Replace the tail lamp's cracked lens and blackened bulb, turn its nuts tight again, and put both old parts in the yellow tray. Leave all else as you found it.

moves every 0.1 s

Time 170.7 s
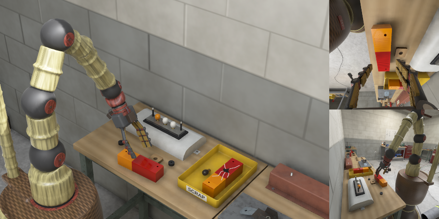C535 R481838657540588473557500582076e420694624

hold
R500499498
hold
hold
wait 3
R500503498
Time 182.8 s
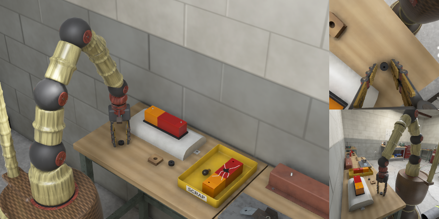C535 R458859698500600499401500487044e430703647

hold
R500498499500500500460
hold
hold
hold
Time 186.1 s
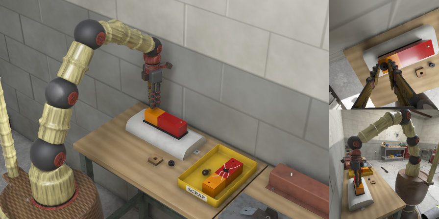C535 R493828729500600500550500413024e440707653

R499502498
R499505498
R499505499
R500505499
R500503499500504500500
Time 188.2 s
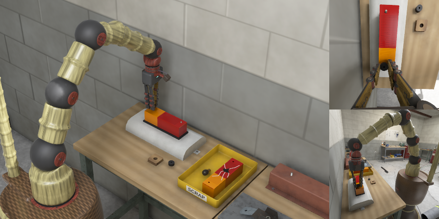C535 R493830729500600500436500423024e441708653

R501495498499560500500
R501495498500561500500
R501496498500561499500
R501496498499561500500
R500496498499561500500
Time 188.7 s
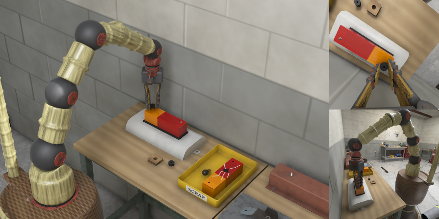C535 R493830729500600500402500518024e441709653

R500496498499562499500
R500496497500562499500
R500496497500561500500
R500497497499561500500
R500497498499561500500
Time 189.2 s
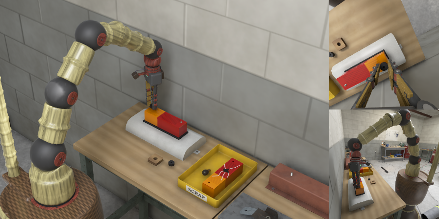C535 R493831729500600500469499595024e441709653

R500497498499561500500
R500497498499561500500
R500497498499561500500
R500497498499560500500
R500498498499560500500
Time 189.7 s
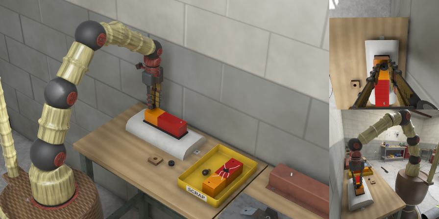C535 R493831728500600501569500572024e441709653

R500498498499561500500
R500498498499561500500
R500498498499557500510
R500498499499537500500
hold
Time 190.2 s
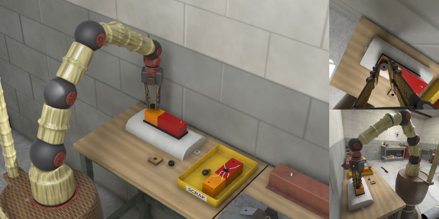C535 R493831728500600501599500489024e441709653

hold
hold
R499499498500500500500
hold
hold
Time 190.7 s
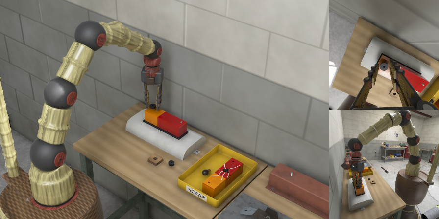C535 R493831728500600500599500484034e441709653

R500498499
hold
hold
R500498498500475500500
R500498498500450500500
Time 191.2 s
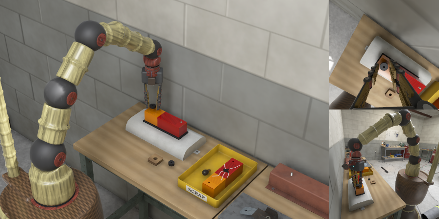C535 R493831728500600500600500506034e441709653

R500498498500437501500
R500498499500437501500
R500499499501437501500
R500499499501436500500
R500498498501436500500
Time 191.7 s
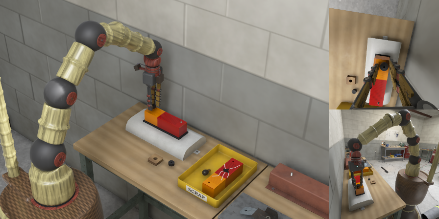C535 R493831728500600500548500588034e441709653

R500497498500436500500
R500498498500437500500
R500499499500437500500
R500499499500437501500
R500498499500436501500
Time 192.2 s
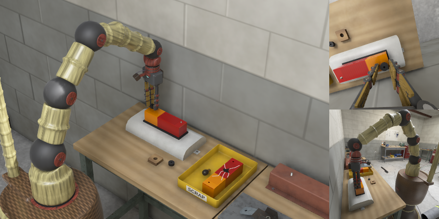C535 R493831728500600500433500575034e441709653

R500498498500436500500
R500498498501436500500
R500498499500437500500
R500499499500437500500
R500499499500436500500
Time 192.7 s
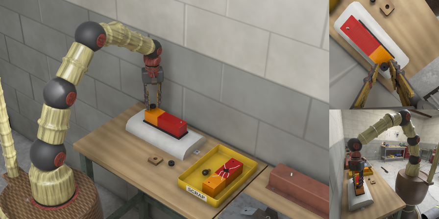C535 R493831728500600499401500483034e441709653

R500498498500436501500
R500498498500437501500
R500498499501437500500
R500498499501436500500
R499498499500436500500
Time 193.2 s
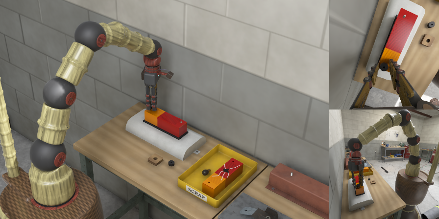C535 R493830728500600500484500401034e441709653

R499498499500437500500
R500498499500441501466
R500498498501461501500
R500498498501484500500
hold
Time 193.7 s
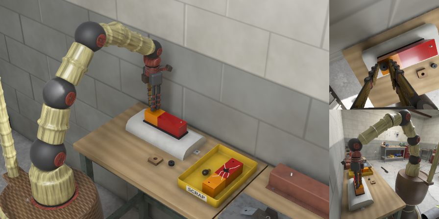C535 R493831728500600500550500413028e441709653

hold
hold
hold
hold
hold
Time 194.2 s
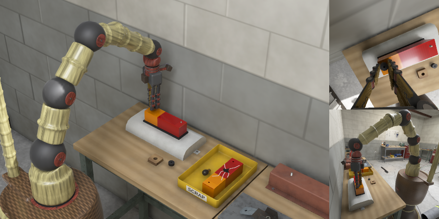C535 R493831729500600501550500413024e440709653

hold
hold
hold
R500498498500525500500
R501498498500550500500
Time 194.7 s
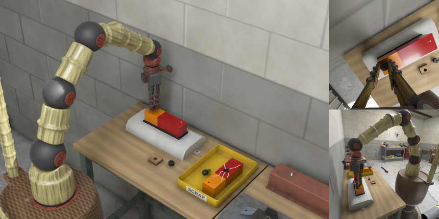C535 R493831729500600500540500408024e440709653

R501499498499563500500
R501499498499564500500
R501499498500564500500
R501499498499564500500
R500499498499565500500
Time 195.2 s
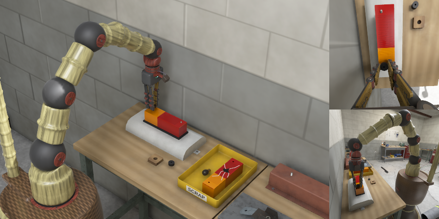C535 R493831729500600500428500431024e441710653

R500499498499565500500
R500499498499564500500
R500499497499564500500
R500499497500564500500
R500499497500564500500
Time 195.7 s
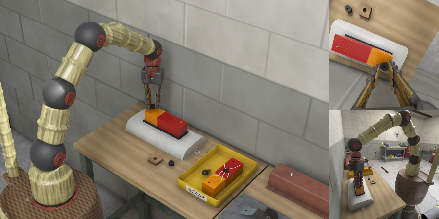C535 R493831729500600500407500536024e441710653

R500499497499564500500
R500499498499564500500
R500499498499563499500
R500499498499563499500
R500499498499564499500
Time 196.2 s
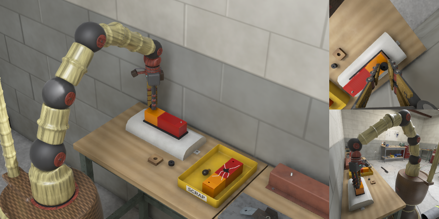C535 R493831728500600500492500600024e441710653

R500499498500564500500
R500499498500564500500
R500499498499563500500
R500499498499563500500
R500499499499564500500
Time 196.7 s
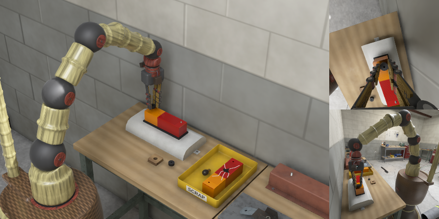C535 R493831728500600501587500550024e441710653

R500499499500564500500
R500499499500560500510
R500499499500539500500
hold
hold
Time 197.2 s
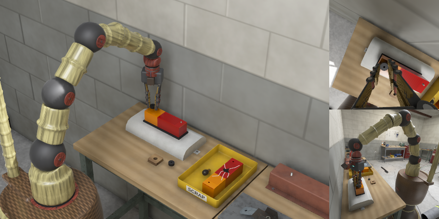C535 R493831728500600501599500484024e441710653

R500499499500500500500
R500498498
hold
hold
hold
hold
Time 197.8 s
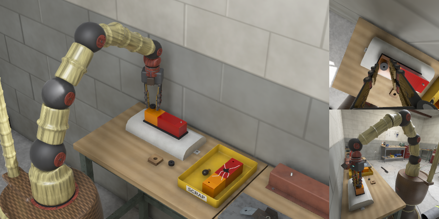C535 R493831728500600501599500484034e440710652

R500499499500475500500
R500498499500450500500
R500498499500437500500
R500498499500437500500
R500498498500437500500
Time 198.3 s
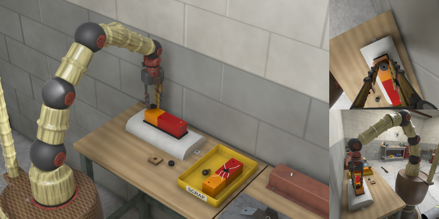C535 R493831728500600500587500549034e440710653

R500498498500436501500
R500498499500436501500
R500499499501437501500
R500499499501437500500
R500498498500436500500
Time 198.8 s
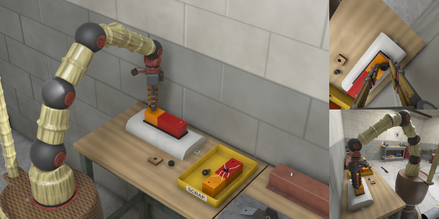C535 R493831729500600500483500599034e441710653

R500498498500436500500
R500498499500437501500
R500498499500437501500
R500498499500436500500
R500499498501436500500
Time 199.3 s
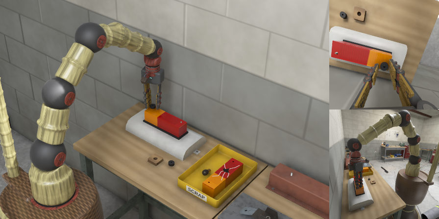C535 R493831729500600499404500527034e441711653

R499499498501437500500
R500498498500437500500
R500498499500436500500
R500498500500436501500
R500498499500437501500
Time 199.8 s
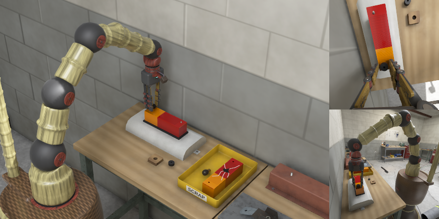C535 R493831729500600499434500425034e440711653

R500498498501437500500
R500498498501436500500
R499498498501436500500
R500498499500441500466
R500498499500462500500
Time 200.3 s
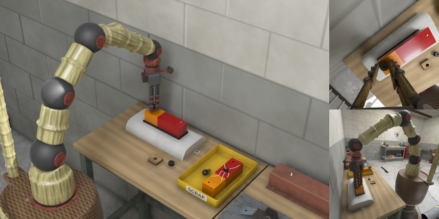C535 R493831728500600500537500407034e440710653

R500498499500484500500
hold
hold
hold
hold
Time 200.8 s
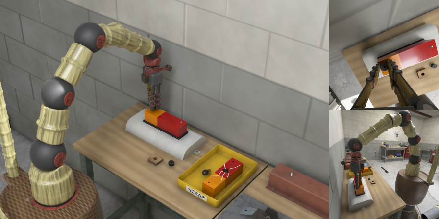C535 R493831729500600500550500413025e440710653

hold
hold
hold
hold
hold
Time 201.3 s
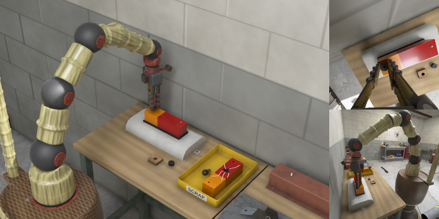C535 R493831729500600500550500413024e440710653

R500498498500525500500
R500498498500550500500
R500498498500563500500
R500498498500563500500
R500498498500563500500
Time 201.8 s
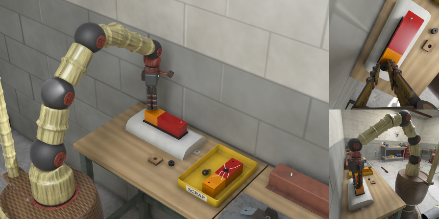C535 R493831729500600500474500403024e440710652

R500498498499564500500
R500498498499564500500
R500498498499564500500
R500498498500563500500
R500498498500563500500
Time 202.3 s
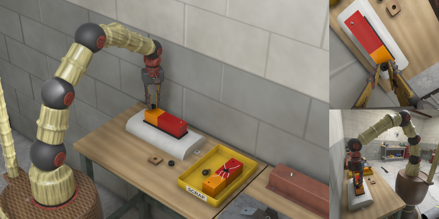C535 R493831729500600500402500481024e440711653

R500498499500564499500
R500499499500564499500
R500499499500564500500
R500498499500564500500
R500498499500563500500
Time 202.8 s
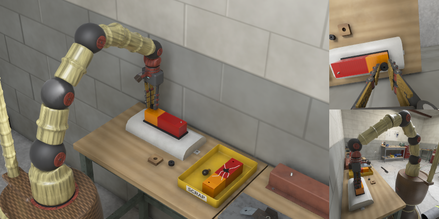C535 R493831728500600500441500581024e441711653

R500499499500563500500
R500499499499564500500
R500499499499564500500
R500499499499564499500
R500499499500563499500
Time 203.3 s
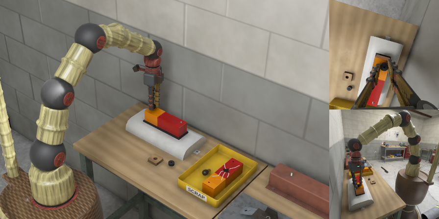C535 R493831728500600500547500588024e441711653

R500499499500563500500
R500499499500564500500
R500499499500564500500
R500499499500560500510
R500499499500539499500
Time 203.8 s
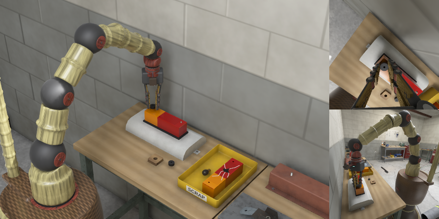C535 R493831729500600501600500498024e440711652

hold
hold
R500498498500500500500
hold
hold
hold
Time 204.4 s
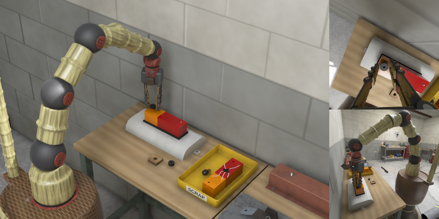C535 R493831728500600500599500484034e440711652

R500498499500475500500
R500498499500450501500
R500498499500437501500
R500498498500437500500
R500498498501436500500
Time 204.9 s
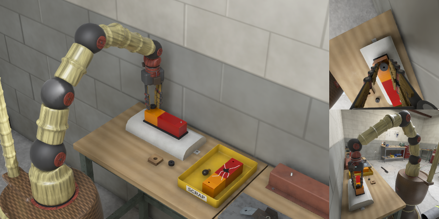C535 R493831729500600500587500548034e440711653

R500498498501436501500
R500498498500437501500
R500499498500437500500
R500499499500436500500
R500498499500436500500
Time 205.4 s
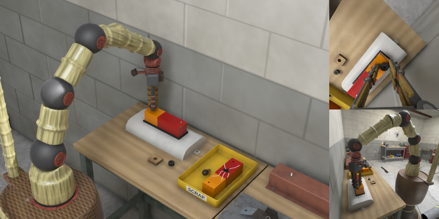C535 R493831728500600500483500599034e440711653

R500498499500437500500
R500498498500437500500
R500498498500436501500
R500498499500436501500
R500499499501437501500
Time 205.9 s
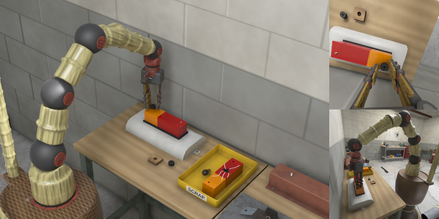C535 R493831728500600499407500538034e440711653

R500499499501437500500
R500498498501436500500
R499498498500436500500
R499498498500437500500
R500499499500437500500
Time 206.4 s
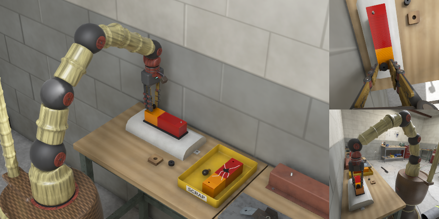C535 R493831728500600500434500425034e440711653

R500498499500436500500
R500499499500436500500
R500498499501436501500
R500498498500441501466
R500498498500462500500
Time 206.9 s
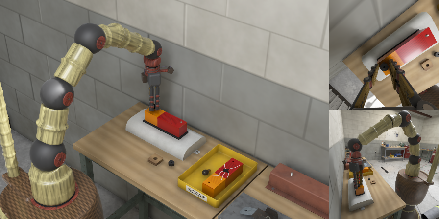C535 R493831729500600500537500407034e440711653

R499499499500484500500
hold
hold
R500498498
hold
